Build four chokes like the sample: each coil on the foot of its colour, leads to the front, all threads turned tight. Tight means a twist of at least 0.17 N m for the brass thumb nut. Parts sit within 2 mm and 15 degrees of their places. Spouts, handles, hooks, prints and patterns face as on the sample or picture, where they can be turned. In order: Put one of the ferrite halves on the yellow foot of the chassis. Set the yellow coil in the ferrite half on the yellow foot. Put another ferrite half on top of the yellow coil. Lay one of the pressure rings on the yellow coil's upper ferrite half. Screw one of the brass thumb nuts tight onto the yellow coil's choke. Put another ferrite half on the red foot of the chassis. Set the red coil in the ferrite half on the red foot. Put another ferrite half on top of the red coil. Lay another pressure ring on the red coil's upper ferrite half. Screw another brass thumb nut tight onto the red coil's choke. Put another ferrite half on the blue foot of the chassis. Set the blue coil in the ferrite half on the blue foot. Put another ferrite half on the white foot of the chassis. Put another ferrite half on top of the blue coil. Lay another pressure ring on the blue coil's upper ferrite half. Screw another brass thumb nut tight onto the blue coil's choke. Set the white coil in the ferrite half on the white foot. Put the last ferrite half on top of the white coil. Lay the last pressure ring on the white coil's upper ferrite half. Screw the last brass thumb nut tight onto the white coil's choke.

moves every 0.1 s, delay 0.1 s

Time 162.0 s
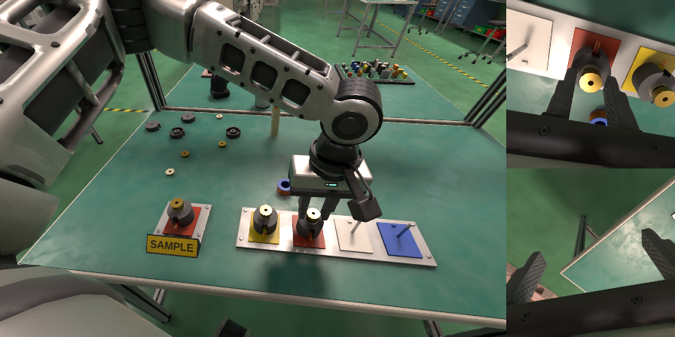C544 R619529236500600500419500558110e614507172 L531581306500600500400500497032e465502326 E524545

L500500500500445500500
L500500500500446500500
L500500500500463500500e502492496
L500500500500485500500
hold
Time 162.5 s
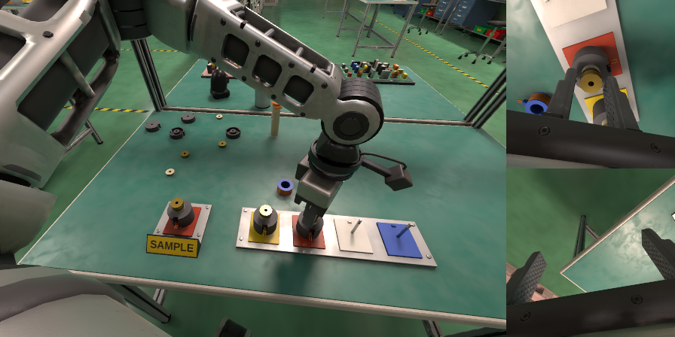C544 R619529236500600500419500558110e614507172 L531581306500600500442500419032e467498323 E524545

L500500500500500500482
hold
hold
hold
L500500500500502500500
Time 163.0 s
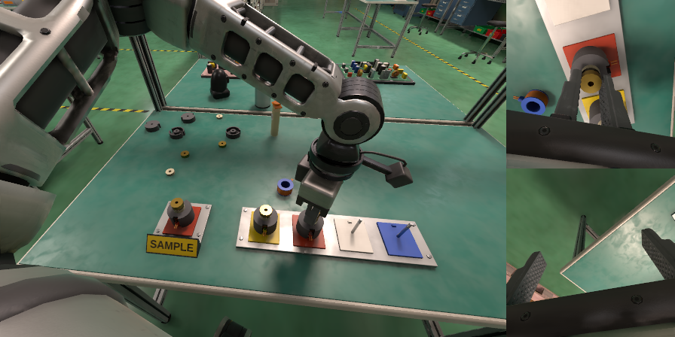C544 R619529236500600500419500558110e614507172 L531581305500600500444500417022e467497323 E524545

L500500500500519500490
L500500500500540500500
L500500500500552500500e497509504
L500500500500555500500
L500500500500555500500
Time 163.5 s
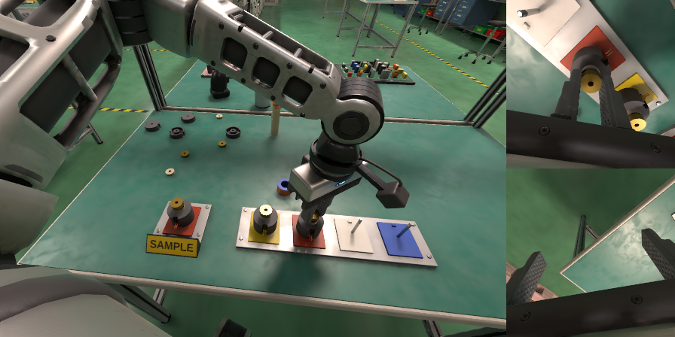C544 R619528236500600500419500558110e614507172 L531581305500600500407500463021e466500325 E524545

L500500500500555500500e497508504
L500500500500555500500
L500500500500556500500
L500500500500556500500e498507502
L500500500500555500500
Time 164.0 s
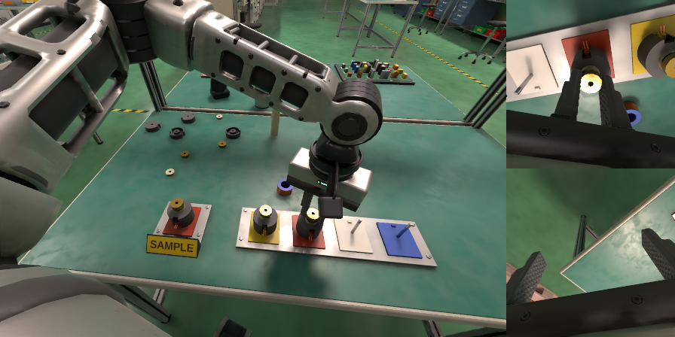C544 R619529236500600500419500558110e614507172 L531581305500600500420500560021e465506327 E524545

L500500500500555500500
L500500500500555500500e499506502
L500500500500555501500
L500500500500556501500
L500500500500556500500e499505501
